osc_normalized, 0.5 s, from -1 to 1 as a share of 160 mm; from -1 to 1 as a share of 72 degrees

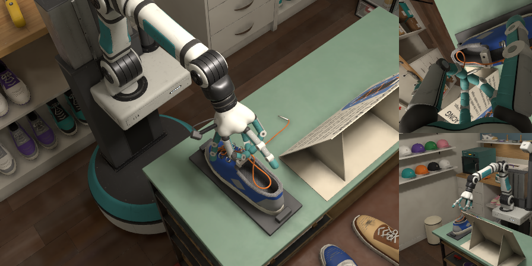R 678 4 184, 53 0 -85, -21 97 -12, 2, tips 0 -8 133, 101 -33 138, 7 9 134, -6 5 133, -101 -33 138. Base. Camera 1087 -420 1114, -48 33 -81, 66 75 -8

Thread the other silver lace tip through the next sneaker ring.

[-0.010, -0.001, -0.016, -0.003, -0.006, 0.008, 1.00, 0.000, 0.000, 0.000, 0.000, 0.000, 0.000, 0.000, 0.000, 0.000, 0.000, 0.000, 0.000, 0.000, 0.000, 0.000, 0.000, 0.000, 0.000]
